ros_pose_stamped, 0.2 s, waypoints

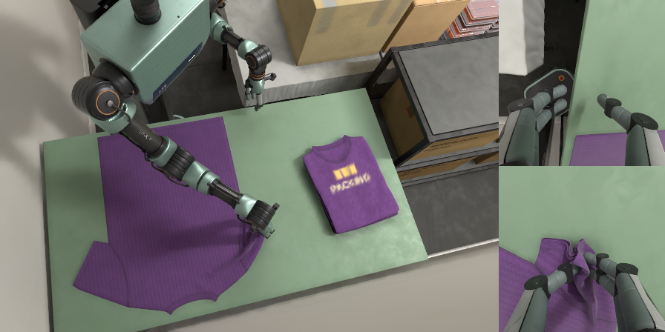R 595 -163 28, 8 8 -99, 99 -13 7, 1, tips 0 -9 144, 12 9 145, -12 9 145. L 282 232 47, 13 -16 -98, 81 -55 20, 45, tips 0 32 145, 12 -30 147, -12 -30 147. Base. Camera 611 -436 1364, -13 31 -94, 81 58 8
right_pose: {position: {x: 0.5952, y: -0.1635, z: 0.0283}, orientation: {x: -0.749, y: -0.660, z: -0.054, w: 0.003}}
right_gripper: {position: 0.0011}
right_thumb: {thumb_x: 0.0000, thumb_y: -0.0089, thumb_z: 0.1439}
right_index: {index_x: 0.0115, index_y: 0.0093, index_z: 0.1453}
right_middle: {middle_x: -0.0115, middle_y: 0.0093, middle_z: 0.1452}
left_pose: {position: {x: 0.2822, y: 0.2315, z: 0.0470}, orientation: {x: 0.879, y: 0.466, z: 0.020, w: 0.101}}
left_gripper: {position: 0.0448}
left_thumb: {thumb_x: 0.0000, thumb_y: 0.0317, thumb_z: 0.1454}
left_index: {index_x: 0.0115, index_y: -0.0302, index_z: 0.1469}
left_middle: {middle_x: -0.0115, middle_y: -0.0302, middle_z: 0.1469}
base: {forward: 0.0000, left: 0.0000, turn_left: 0.000}

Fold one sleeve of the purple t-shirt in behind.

right_pose: {position: {x: 0.5922, y: -0.1696, z: 0.0354}, orientation: {x: -0.748, y: -0.659, z: -0.078, w: 0.010}}
right_gripper: {position: 0.0004}
right_thumb: {thumb_x: 0.0000, thumb_y: -0.0066, thumb_z: 0.1431}
right_index: {index_x: 0.0115, index_y: 0.0072, index_z: 0.1446}
right_middle: {middle_x: -0.0115, middle_y: 0.0066, middle_z: 0.1442}
left_pose: {position: {x: 0.2824, y: 0.2316, z: 0.0467}, orientation: {x: 0.879, y: 0.466, z: 0.020, w: 0.099}}
left_gripper: {position: 0.0451}
left_thumb: {thumb_x: 0.0000, thumb_y: 0.0309, thumb_z: 0.1454}
left_index: {index_x: 0.0115, index_y: -0.0305, index_z: 0.1470}
left_middle: {middle_x: -0.0115, middle_y: -0.0305, middle_z: 0.1470}
base: {forward: -0.0003, left: 0.0002, turn_left: 0.000}
